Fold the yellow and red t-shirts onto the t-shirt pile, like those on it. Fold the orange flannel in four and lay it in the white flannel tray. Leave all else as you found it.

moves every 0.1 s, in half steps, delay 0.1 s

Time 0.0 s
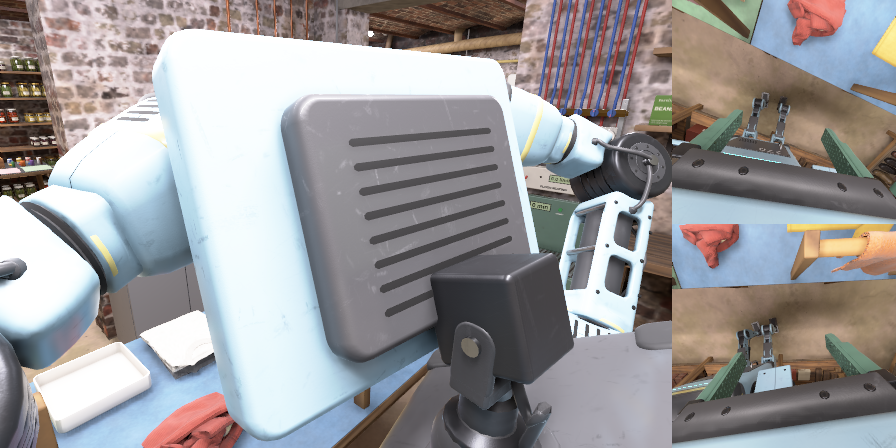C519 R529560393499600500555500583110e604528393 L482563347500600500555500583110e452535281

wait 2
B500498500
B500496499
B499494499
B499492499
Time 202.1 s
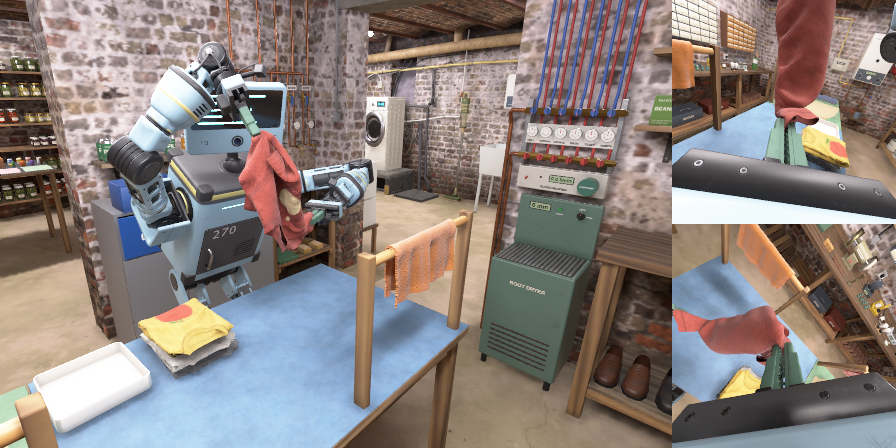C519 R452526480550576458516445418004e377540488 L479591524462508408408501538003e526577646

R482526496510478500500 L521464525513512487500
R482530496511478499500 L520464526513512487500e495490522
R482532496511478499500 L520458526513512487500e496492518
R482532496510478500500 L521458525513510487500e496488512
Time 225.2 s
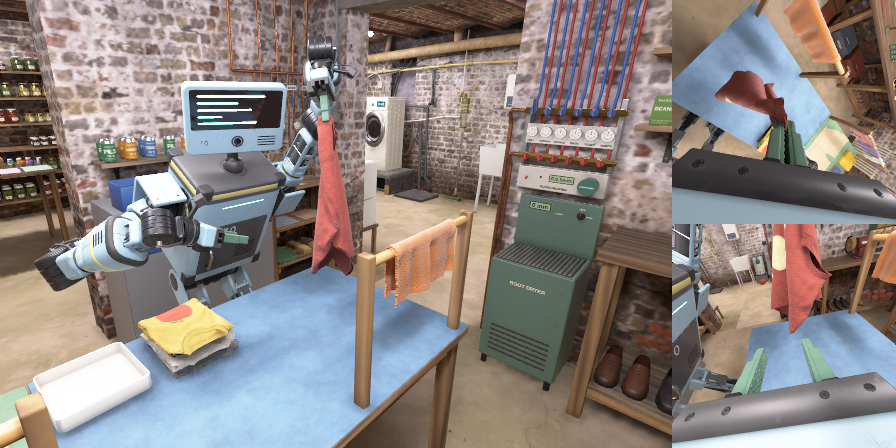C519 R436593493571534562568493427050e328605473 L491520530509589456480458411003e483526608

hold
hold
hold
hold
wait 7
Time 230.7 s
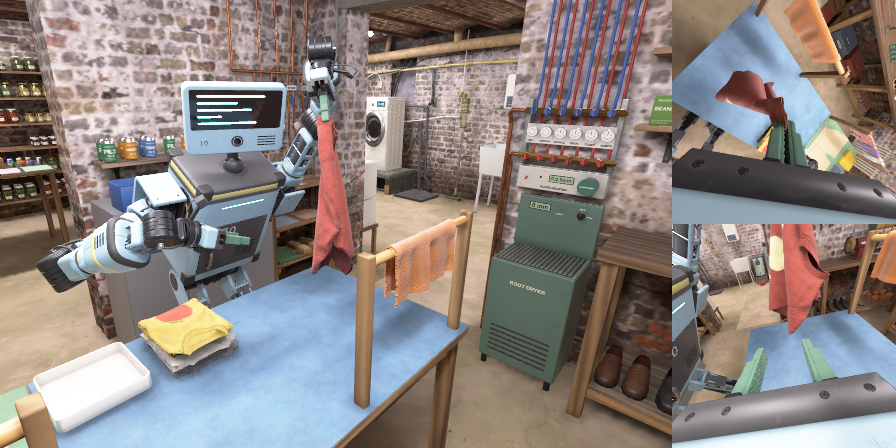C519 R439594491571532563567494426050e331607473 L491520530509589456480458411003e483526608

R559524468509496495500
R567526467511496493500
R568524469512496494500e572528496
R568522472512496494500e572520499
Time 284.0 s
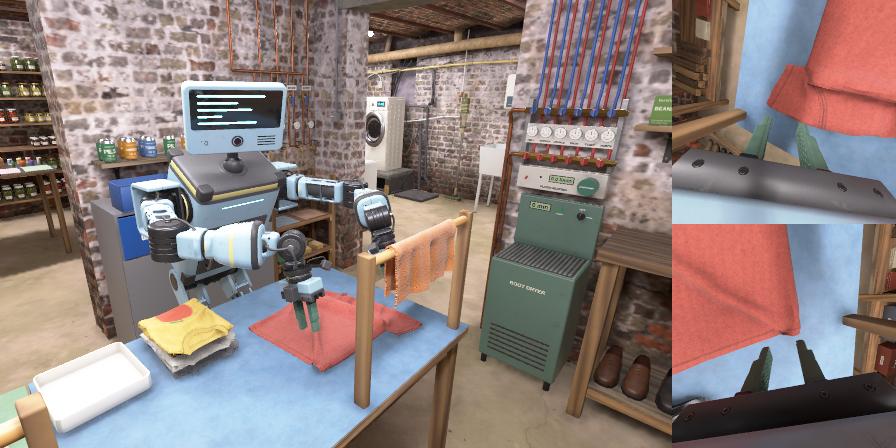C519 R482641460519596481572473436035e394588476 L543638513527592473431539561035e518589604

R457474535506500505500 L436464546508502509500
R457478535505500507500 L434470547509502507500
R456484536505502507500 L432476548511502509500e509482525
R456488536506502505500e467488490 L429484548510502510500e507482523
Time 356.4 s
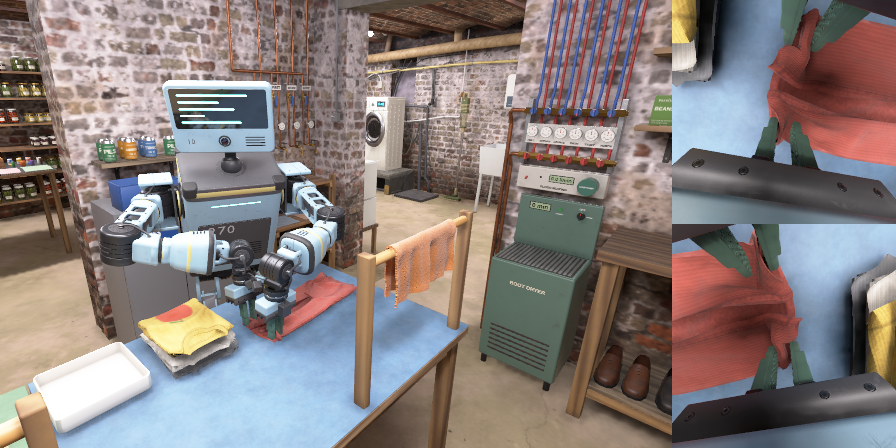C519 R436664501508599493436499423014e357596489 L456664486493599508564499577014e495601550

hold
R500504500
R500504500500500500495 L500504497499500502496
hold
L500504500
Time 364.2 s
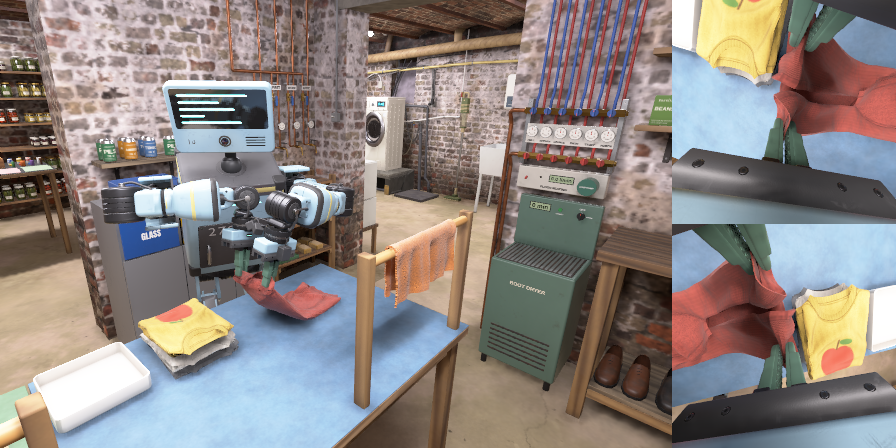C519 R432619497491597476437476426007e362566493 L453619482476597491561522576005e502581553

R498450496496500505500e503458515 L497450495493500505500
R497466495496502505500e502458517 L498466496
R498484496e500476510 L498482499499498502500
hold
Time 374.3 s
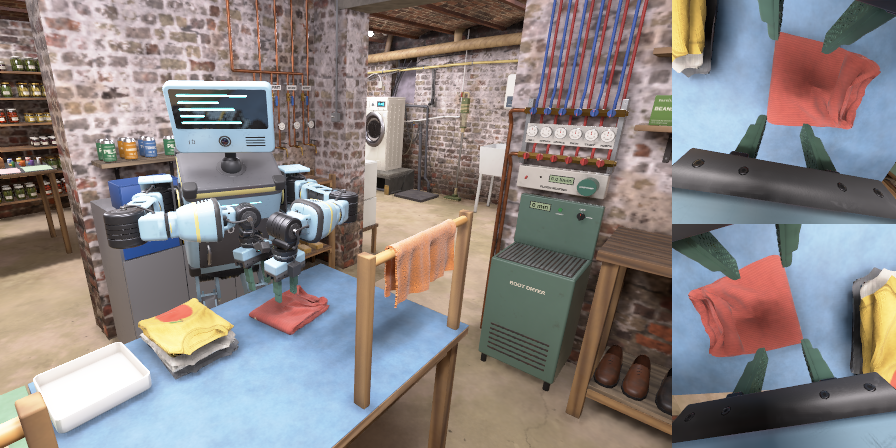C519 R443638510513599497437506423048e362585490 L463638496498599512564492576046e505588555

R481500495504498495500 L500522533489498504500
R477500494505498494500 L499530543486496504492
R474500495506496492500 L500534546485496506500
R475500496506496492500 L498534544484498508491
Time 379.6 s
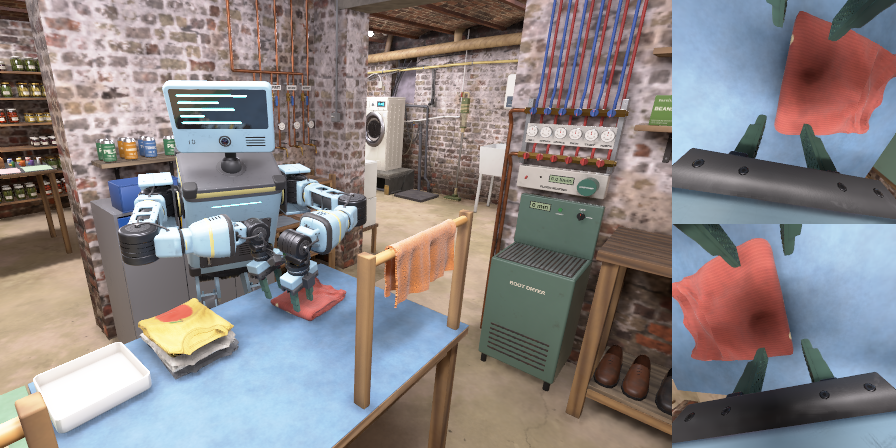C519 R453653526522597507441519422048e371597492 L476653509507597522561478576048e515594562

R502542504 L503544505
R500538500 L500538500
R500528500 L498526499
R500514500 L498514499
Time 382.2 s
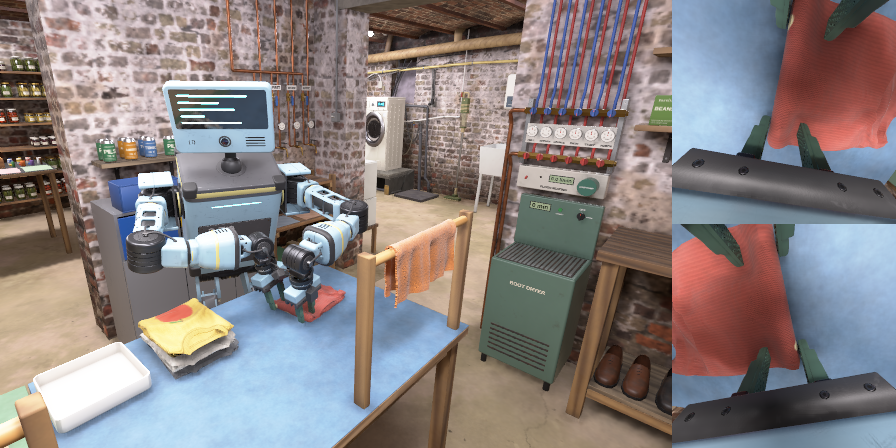C519 R454664526522597507441519422040e371603493 L477663511507597522561478576039e515599562

hold
hold
R500500500500500500496 L500500500500500500496
hold
R500500500500500500496
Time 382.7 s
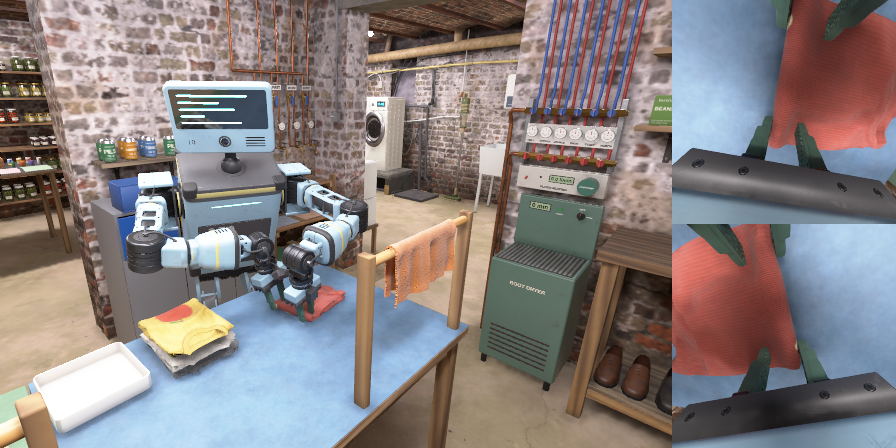C519 R454664526522597507441519422036e371603493 L477663511507597522561478576032e515599562

hold
hold
hold
R501500498500500500496 L501500498500500500496
hold
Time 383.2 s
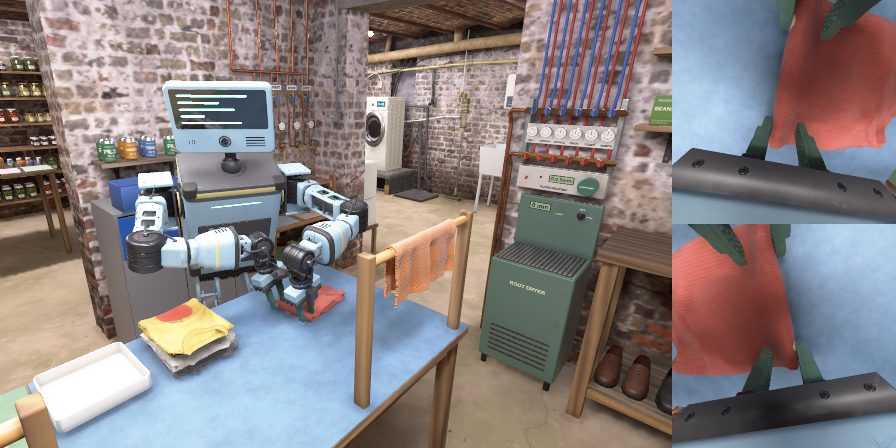C519 R454663527522597508441519422029e371603493 L477663511507597522561478576032e515599562

R500500500500500500497 L498500499500500500496
hold
hold
hold
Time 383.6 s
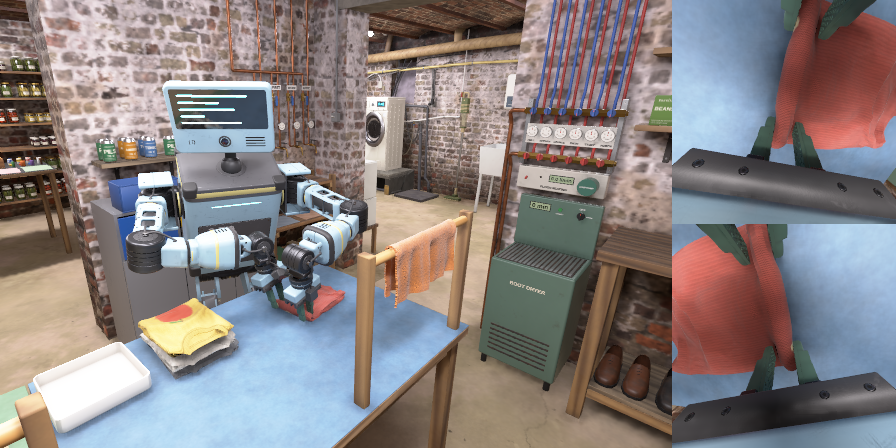C519 R454663526522597508441519422026e371603493 L477663510507597522561478576026e514599562

R500502500500500500496 L500502500500500500496
L500500500
R500500500500500500497 L500500500500500500497
hold
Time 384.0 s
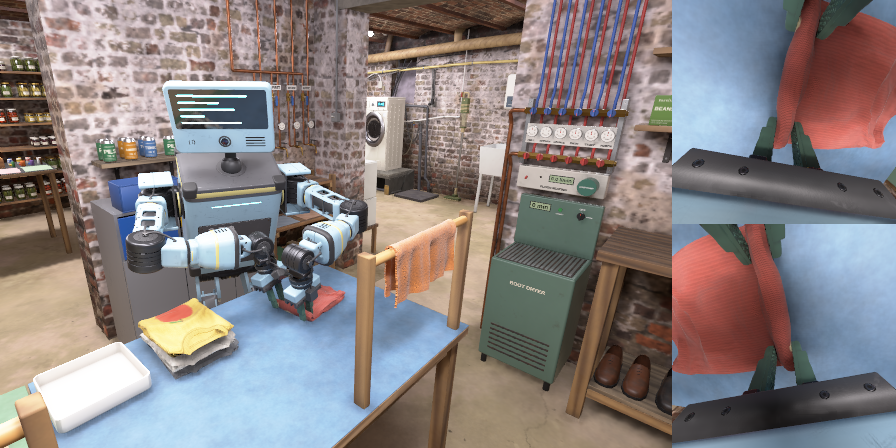C519 R454663527522597508441519422020e371603493 L477663510508597522561478576020e514599562

R500502500500500500496 L500502500500500500496
hold
R498500499
R498500499500500500496 L500500500500500500496
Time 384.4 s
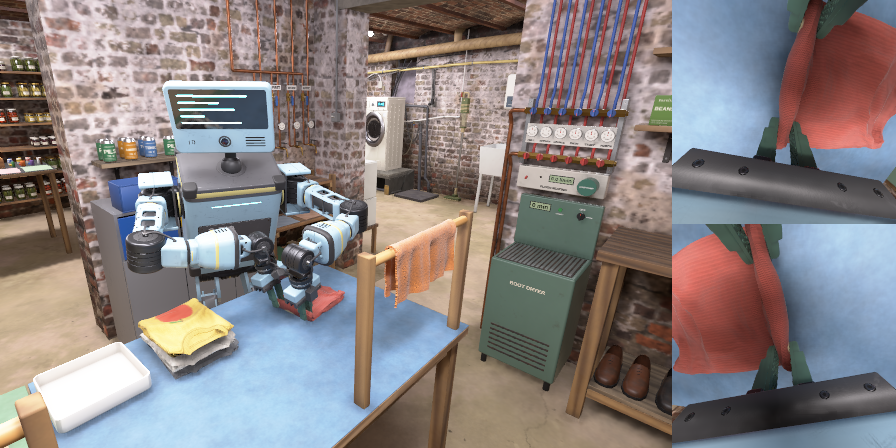C519 R454663527522597508441520422017e371603493 L477663510508597522561478576017e514599562

hold
R500500500500500500496 L500500500500500500496
hold
R501502498500500500497 L501502498500500500497
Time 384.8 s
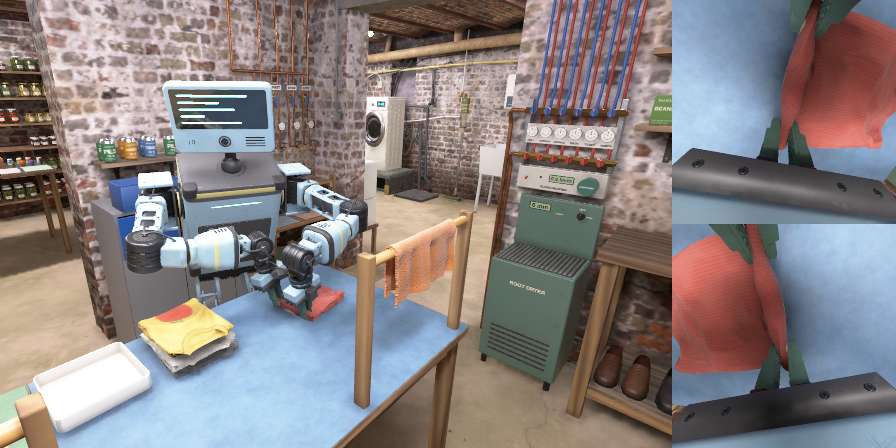C519 R454663526522597508441520422012e371603493 L477662510508597522561478576012e514599562

hold
R500500500 L500500500499500502497
L500500500499500502506
R500500500499502502497 L502500501500500500506
hold
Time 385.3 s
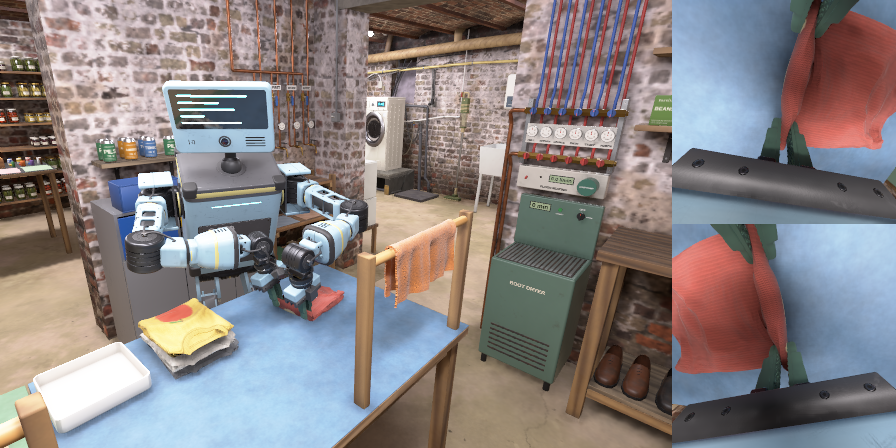C519 R454663526522597508441520422011e371603493 L477662510507597522561479576011e515599562

R500502500500500500500
hold
hold
hold
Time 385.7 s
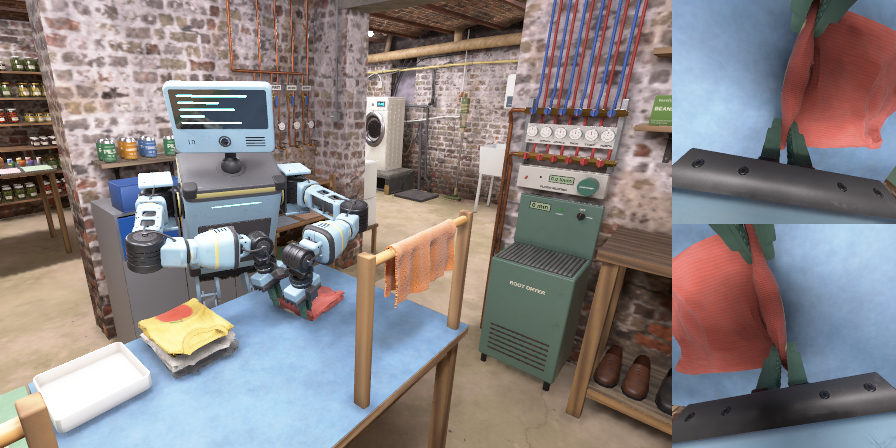C519 R454663526522597507440520422010e371602493 L477662511507597522561478576010e515599562

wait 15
R500488500 L500488500499500502500
R502470501500500503500 L502472501499500504500e509480507
R502452501499500504500 L502452501498498506500
R503440502499500504497 L502440501498498506506
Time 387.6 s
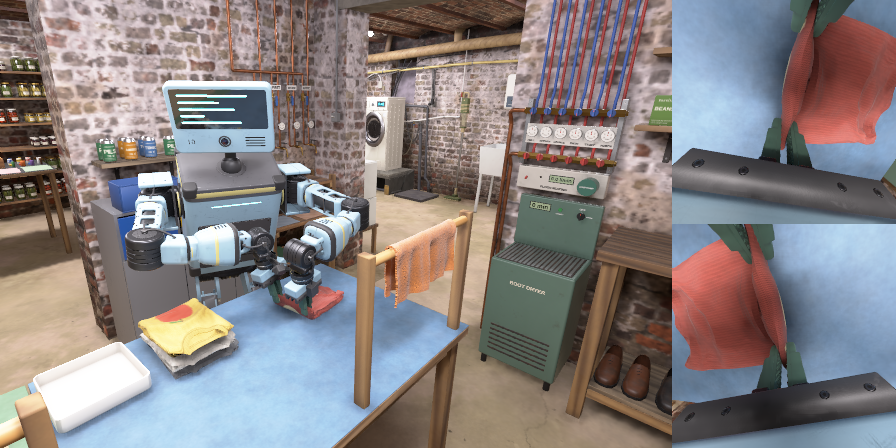C519 R454657527521598507440519422009e372599493 L477656511505598521561481577009e516596564

R502434501498502506500e510454500 L502434501496498505500
R502434501496502505500e513450503 L502434501496500505500
R502432501495500503500 L502434501495500506500
R500434503493500505500 L502434501493500505500
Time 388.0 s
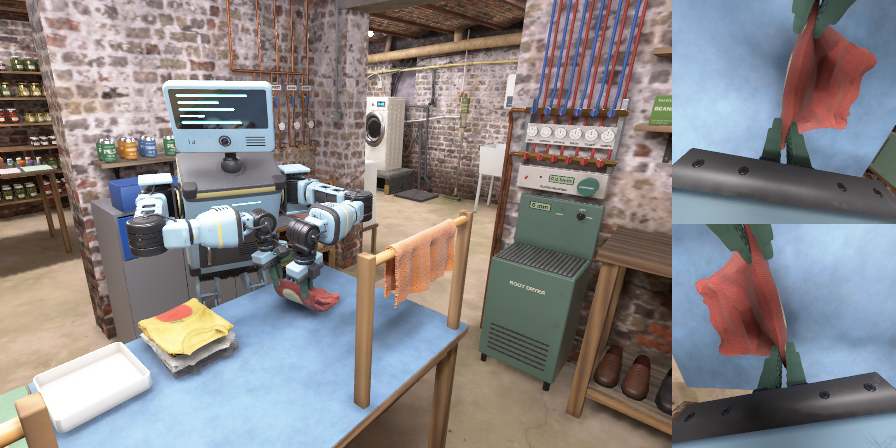C519 R455644527518598505439515422008e374591493 L477644511501598518561485577008e518591565

R502434501493500505500 L502432501495500503500
R502434501495500506500 L502432501496500505500
R500434500495500506500 L502434501495500506500e507468511
R500434500493500505500 L502434501493498505500e504464508
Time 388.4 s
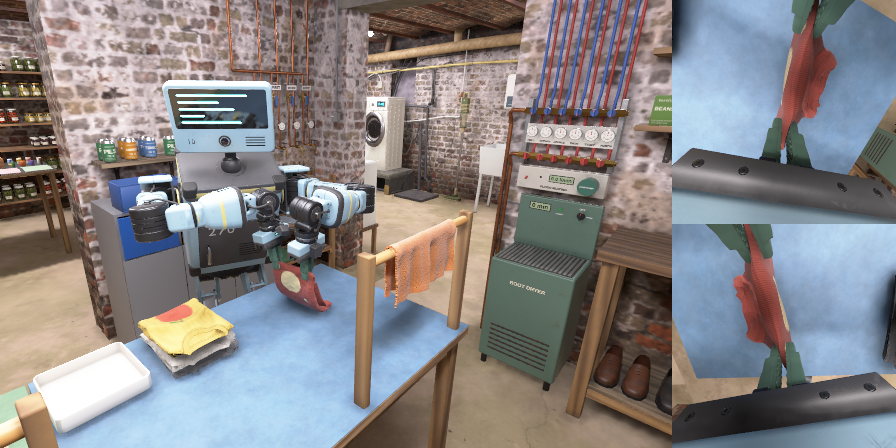C519 R455629527514599501438509422008e377582495 L477629511497599514562490578008e520585568

R498434499495496503500 L500432500495496503500e499466504
R499432494495492503500 L498432496495494503500e498464503
R496438486495490503500e507480508 L497438490496490502500e492452504
R493440479496488502500e492466507 L497438488498488503500e487450500
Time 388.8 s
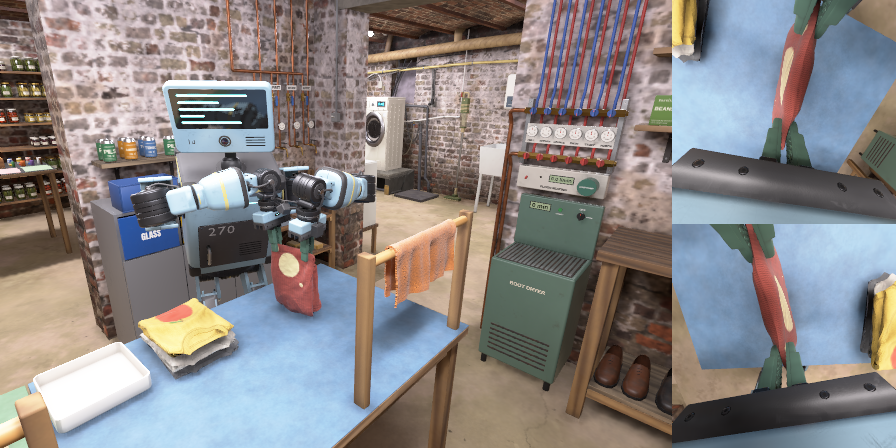C519 R454612526511599497442504418008e379572497 L477612511494599509558496581008e520574570

R490442474499486502500e483458505 L498440483498486503500e484460498
R488442467499486502500 L496444482497484500500
R487444462496484502500 L496444479497484500500
R487450459496484502500 L496450476496484502500
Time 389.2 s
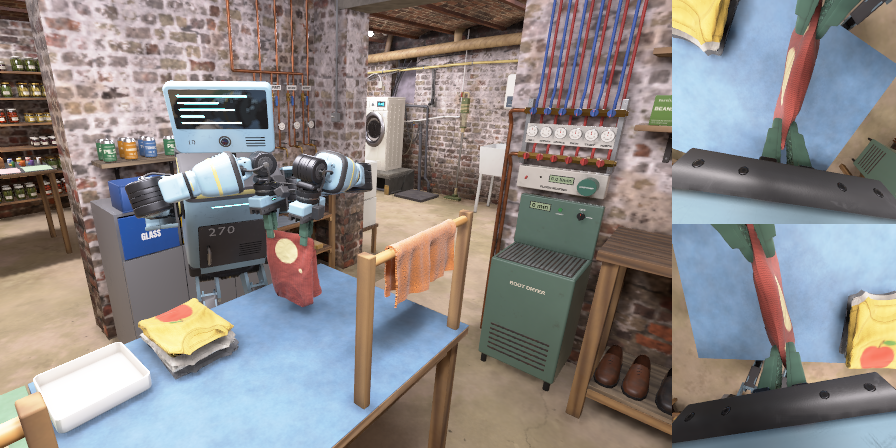C519 R452601520510599497450502413008e376566498 L477601507492599507550498587008e517568569

R486462453498480503500 L497460475496480502500
R487468452499476502500e477478500 L498468473499478502500
R489476450500476500500e474476500 L498478473500476500500
R490480449498476499500e478486498 L497480475500474500500
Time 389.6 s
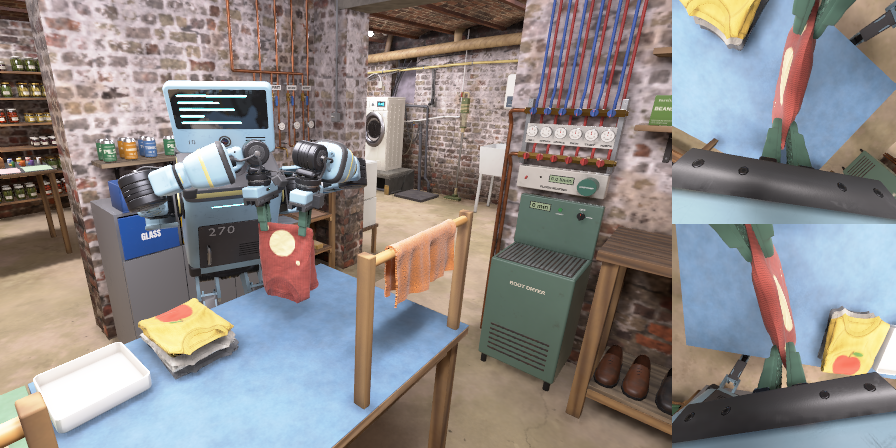C519 R449593510510599497465500406008e373562498 L476592502490599504536500593008e512563566

R491486450498474499500 L499484476498474499500
R494488449499474502500 L500490474498474499500
R494492449499474502500 L500494474500474500506
R497496449500474500500 L500496474500474500500
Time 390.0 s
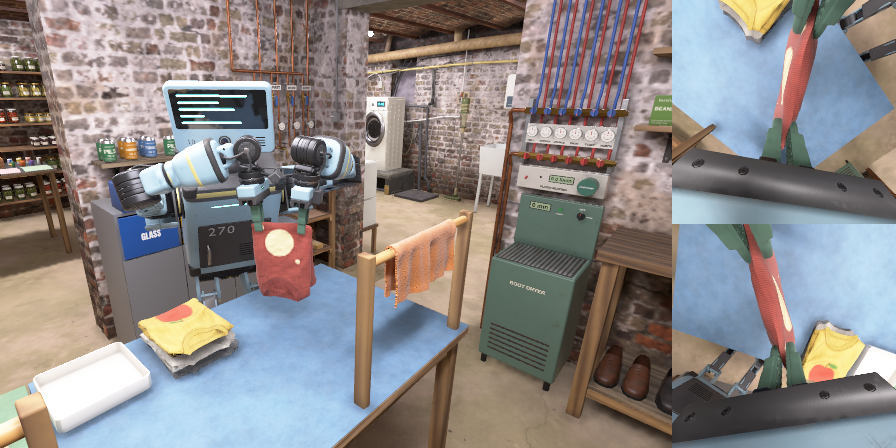C519 R447589497510599498486500401008e369562497 L476589495490599502514500599008e506561563

R498496448500474500500 L500496474500474500500
R500496449500474500500 L501496476500474500500
R501498450500474500500 L501496476500474500500e478488493
R503498451498474499500 L501498476497474500500e482490491
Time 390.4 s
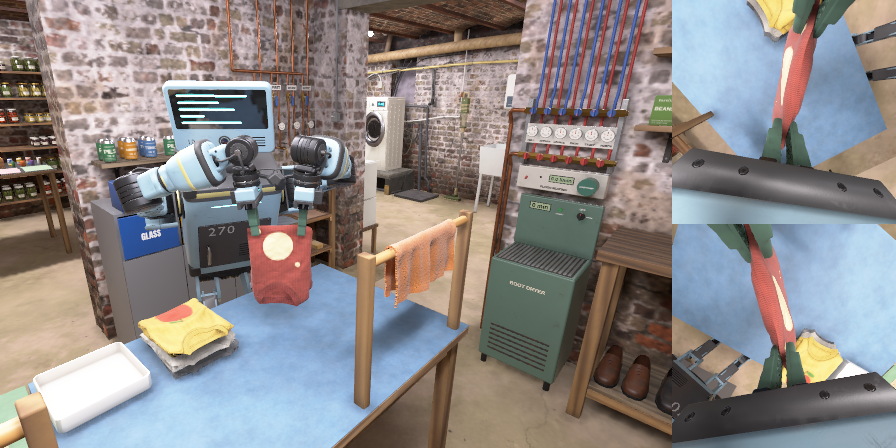C519 R447589486510599501506500400008e371563497 L476589490490599500494500600008e502559560

R504498453496474499500 L500498477496476499500
R504500453493476499500 L500502477494476498500
R506500454491476498500 L500500477491476498500
R506500457488476496500 L500500477490476497500
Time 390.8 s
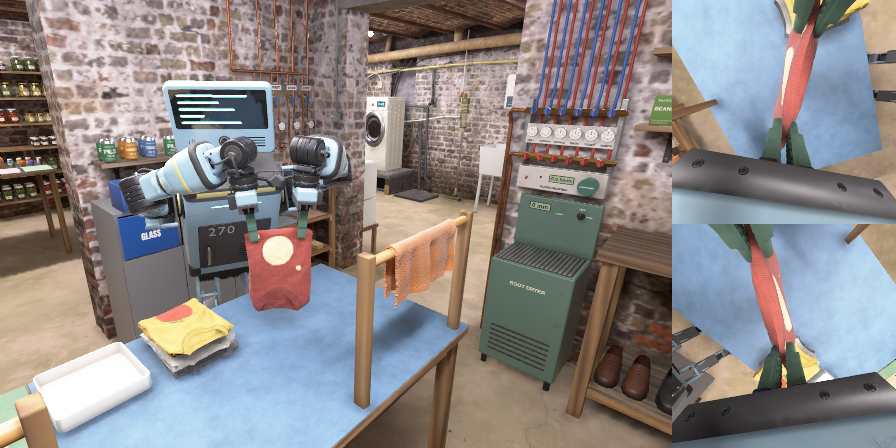C519 R448589477511599500522497403008e373564497 L476589485491599495478503597008e499559559

R508500458488476496500 L501500480488478496500
R508500458490478497500 L501500480490478497500
R507498465490482497500 L502498484491482498500
R506500477492488497500 L500500490494488498500
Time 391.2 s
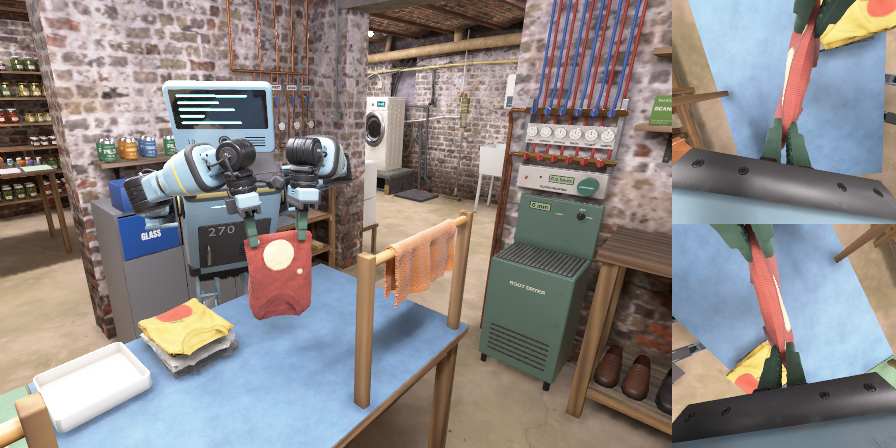C519 R449589467514599494539489409008e376564498 L476588481495599486462511592008e499559559

R502500488496494499500 L499500494496494499500
hold
R502498501
hold
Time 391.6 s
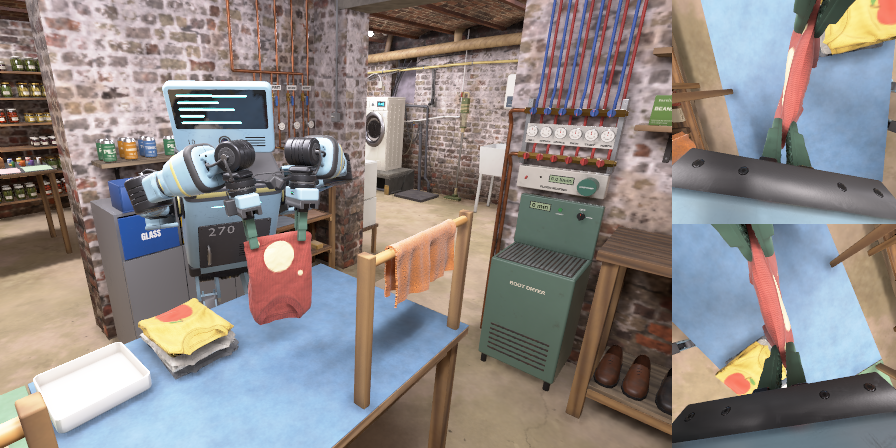C519 R450589465515599492542486410008e376564499 L476588479496598483458514590008e499559559

hold
hold
B500499501
B499497502
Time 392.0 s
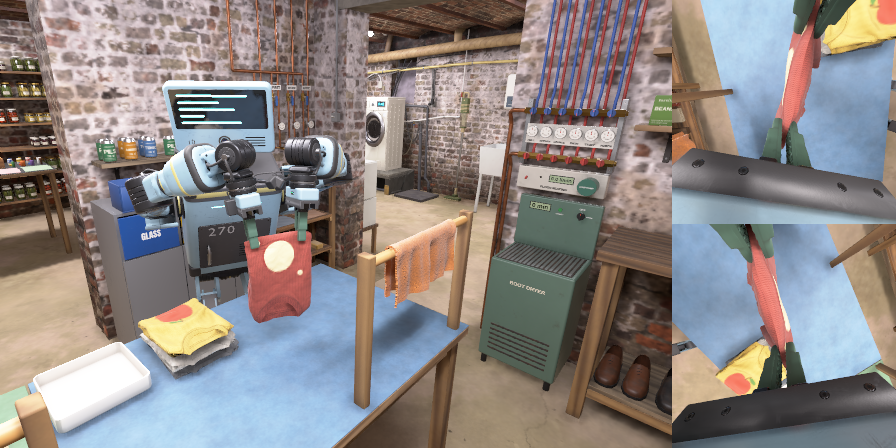C519 R450589465515599492542486410008e376564499 L476589479496598483458514590008e499559559

R498500499 B499493503
B498490505
B497487506
B496484508
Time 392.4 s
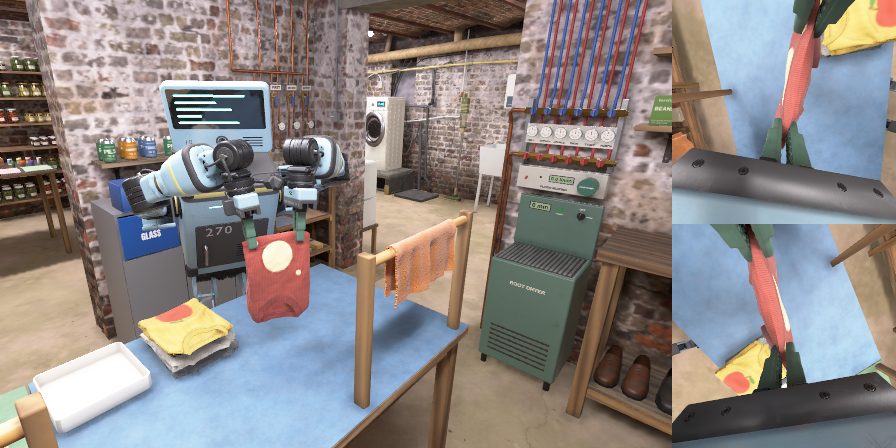C519 R448589465515599492543486411008e374564497 L474589480496598483457514589008e496559560

L499498502500498500500 B496480509
B496478511
B495475512
B495473513
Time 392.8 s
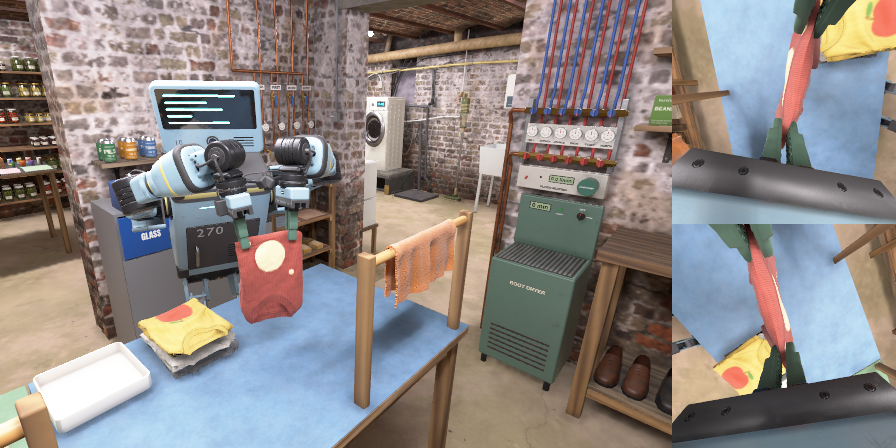C519 R444589464515599492546486412008e370564495 L469588480497598483454514588008e491559560

B494471514
B494469515
B493466517
B493465518
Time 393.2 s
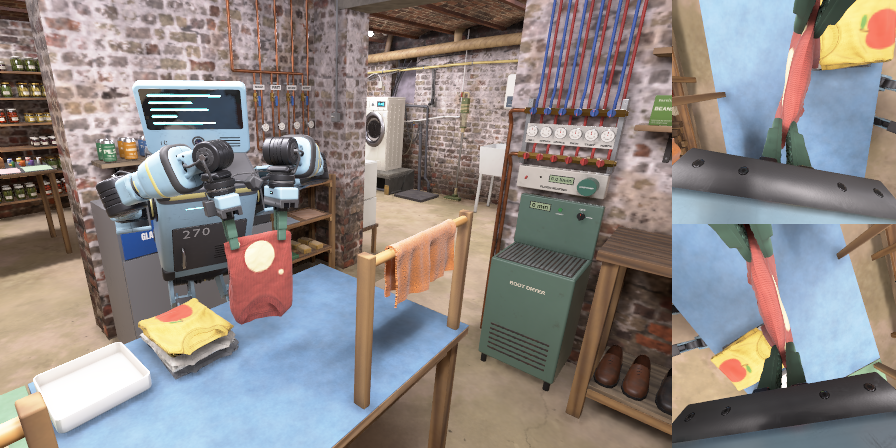C519 R437589463516599493550486414008e362564491 L462588480498598482450514585008e480559561

L498500499 B493464518
B493463518
B493462518
B492461518
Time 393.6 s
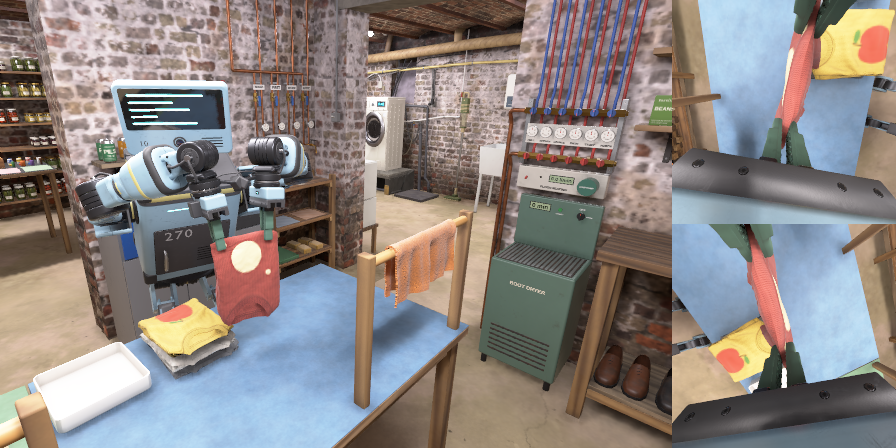C519 R429589461516599494555486418008e351564484 L452588480499598482445514582008e464559562

B492461519
B493461519
B493462519
B493463518
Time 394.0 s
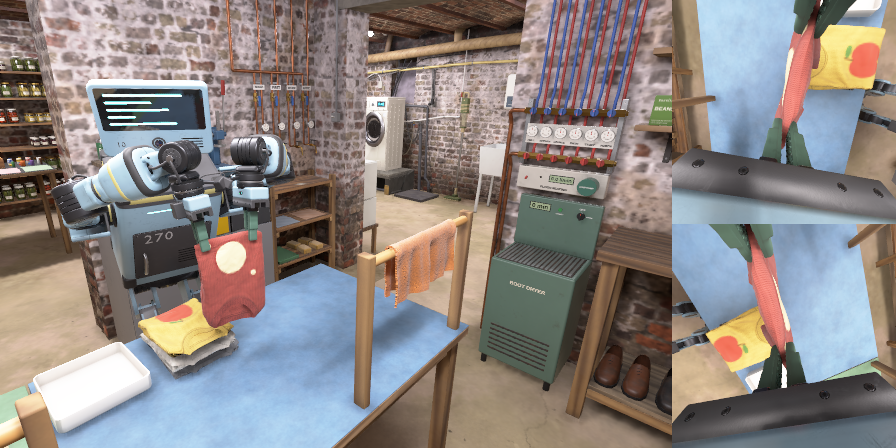C519 R421589459517598495559486421008e344564478 L444588479500598482441514579008e453559561

B493464518
B493465517
B493466516
B493468516
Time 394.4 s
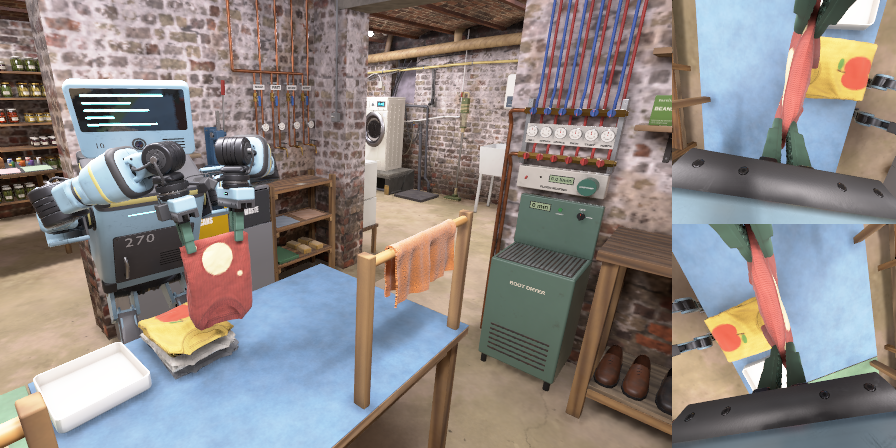C519 R414589457517599496563486424008e335564472 L435588477501598482436514576008e440559560

B494470515
B495472514
B495474512
B495477511
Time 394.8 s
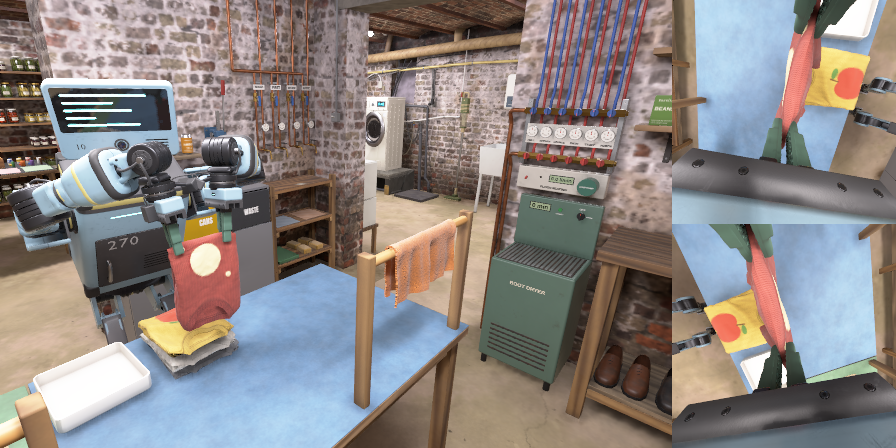C519 R408589455517598497567486427008e329564465 L429588476502598482433514573008e429559559

B496480510
B496483509
B497486507
B498489505
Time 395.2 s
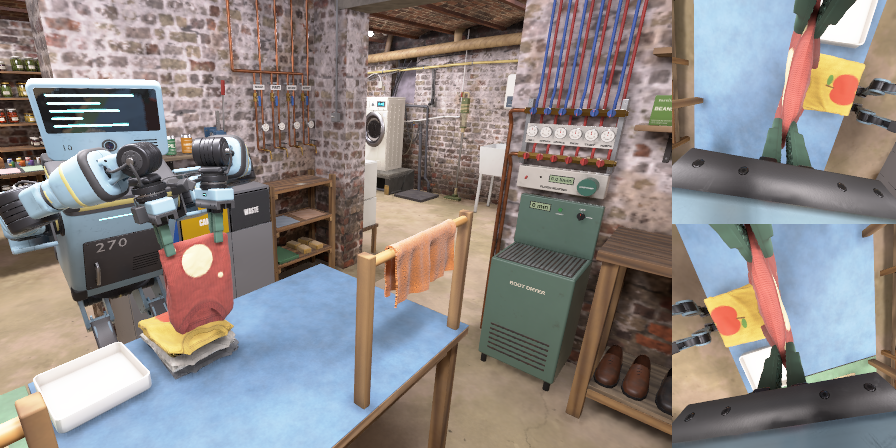C519 R404589453517598497569486429008e324564461 L424588475502598483431514571008e421559558

B499492504
B499496502
hold
hold
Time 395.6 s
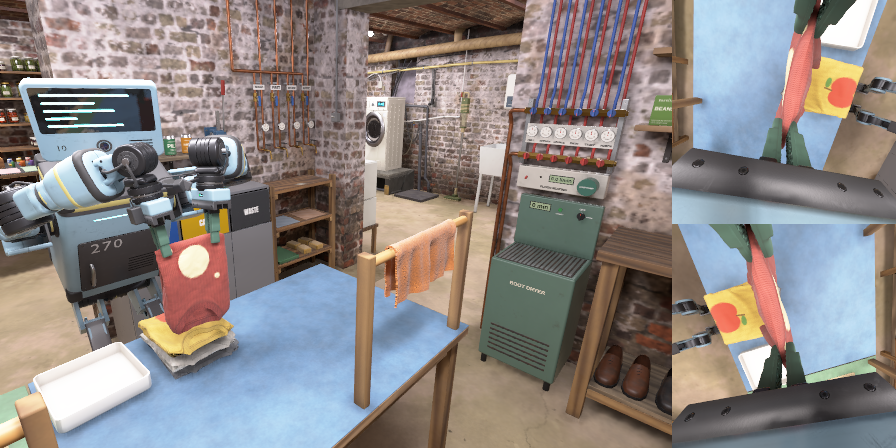C519 R403589452517598497570486430008e322564459 L422588474502598483430514570008e418559557

hold
hold
hold
hold
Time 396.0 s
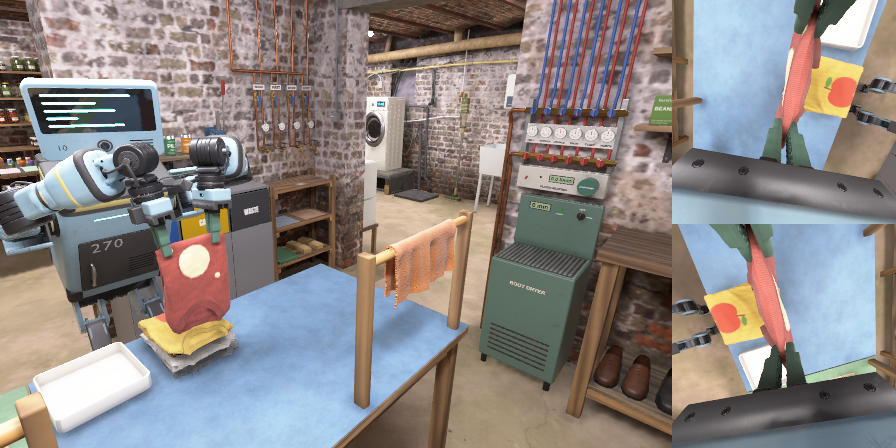C519 R403589452517598497570486430008e323564460 L423588475502598483430514570008e418559557

hold
hold
hold
hold
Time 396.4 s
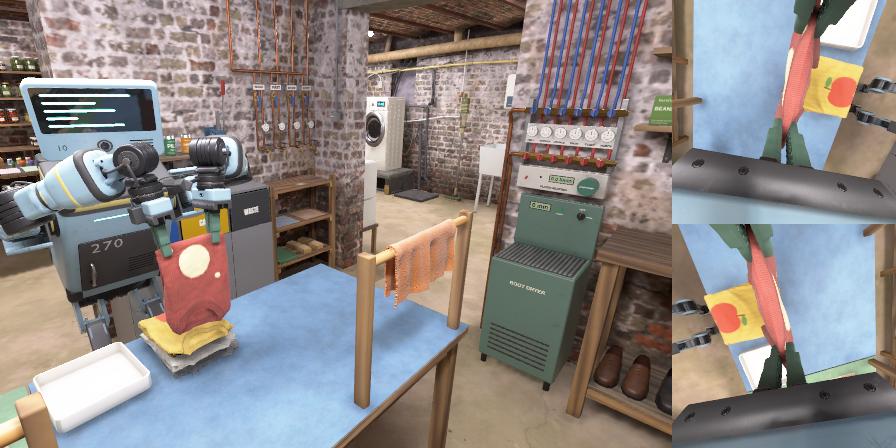C519 R403589452517598497570486430008e322564459 L423588475502598483430514570008e418559557

hold
hold
hold
hold
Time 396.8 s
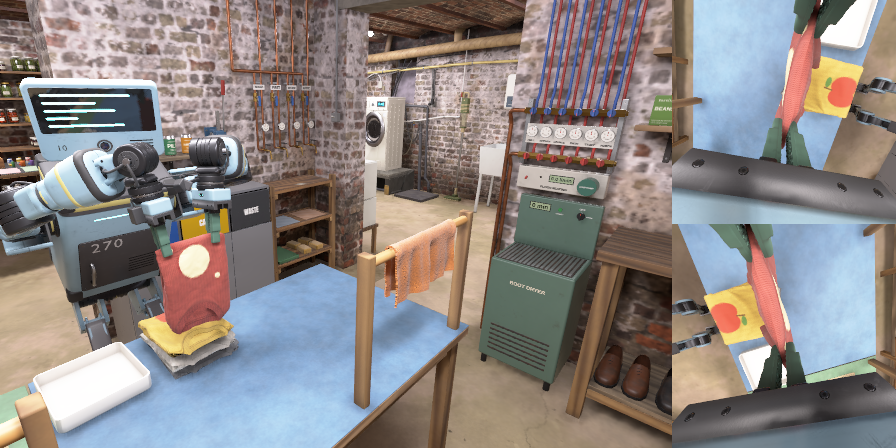C519 R403589452517598497570486430008e322564459 L423588475502598483430514570008e418559557

hold
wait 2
R502504497495500496500 L502502497495500496500
R503508492492500491500 L502506494492500491500
R503510490487500487500 L503510490487500487500
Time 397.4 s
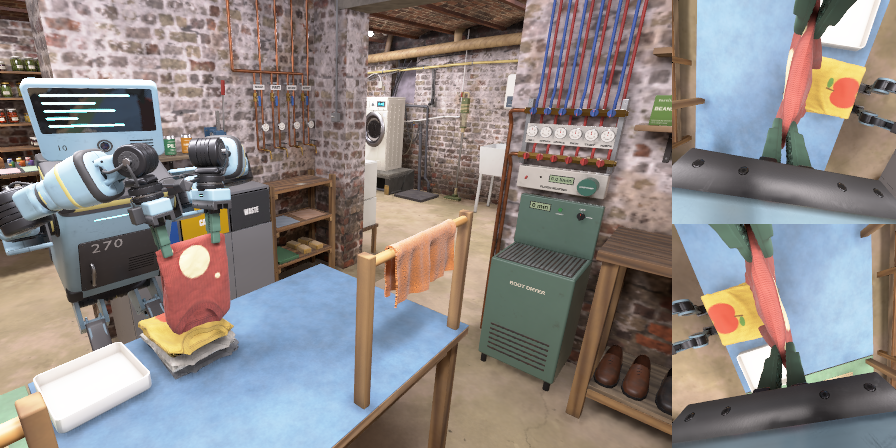C519 R403590452520598494569482430008e321565458 L423589474505598480431519570008e420559559

R504512488485498483500 L506514487484500485500
R507514488484498482500 L508514486482500484500
R507516485482500481500 L508514486481498482500
R506514487482500481500 L506514487482498481500
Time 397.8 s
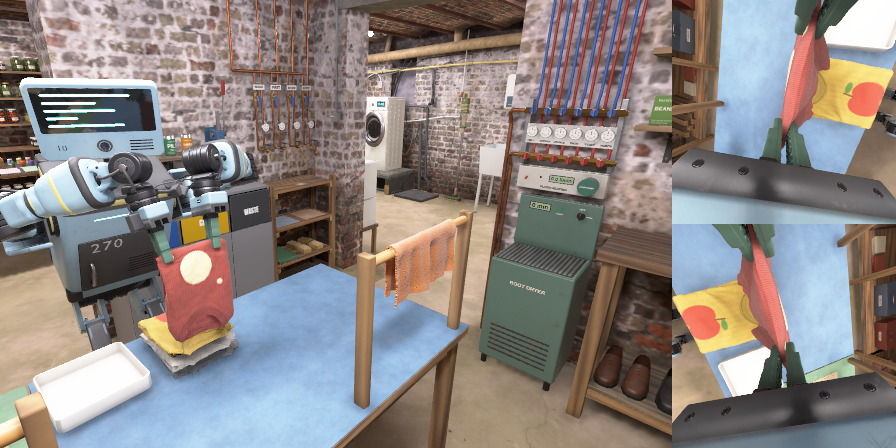C519 R405592449531594483566466433008e316567453 L424592471516594469434534567008e423560562

R506512487482498484500 L506512487482500481500
R507514488481498482500 L506512487481500482500
R508514486482500481500 L508512486481500482500e509496517
R507512485482500481500 L507512488482500481500e507498513
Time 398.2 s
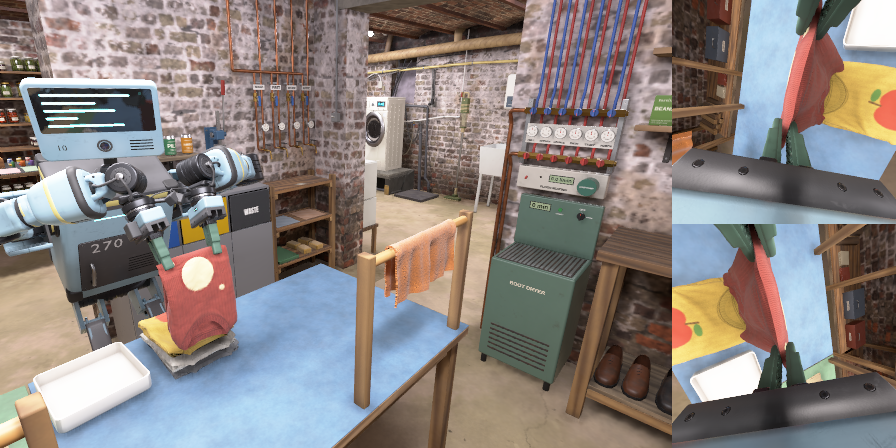C519 R406595446544585471561448440008e310570448 L426595468529585456439552560008e426561566

R506512487484500482500e476508486 L506510489484500482500e508504512
R503512490486500486500 L503510490486500486500
R502504494490500490500 L503504492490500490500
R502504497 L502504497
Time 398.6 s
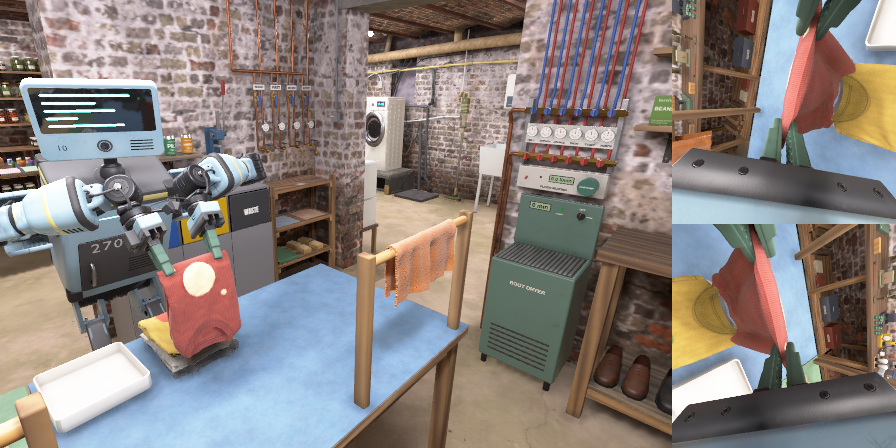C519 R407598443554575461553434447008e305573445 L427597466539575446447566553008e427561569

R501502498498500499500 L501502498498500499500
hold
hold
hold
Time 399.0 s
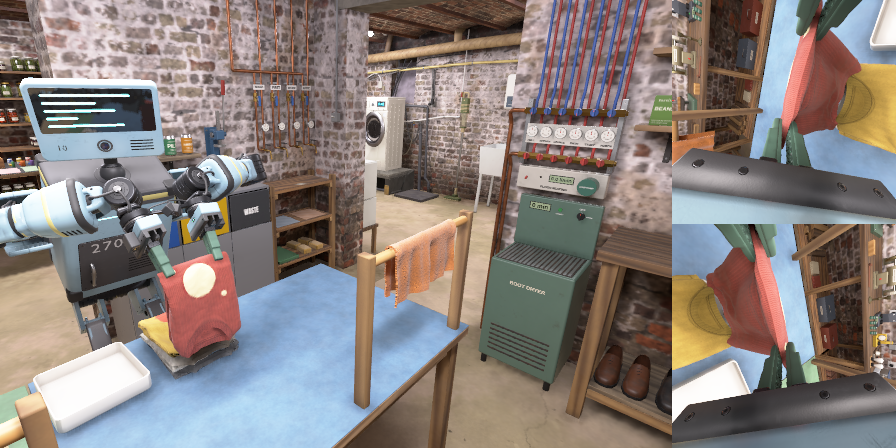C519 R407598443554574460553433447008e305573444 L427597465540574446447567552008e428562569

hold
hold
hold
hold
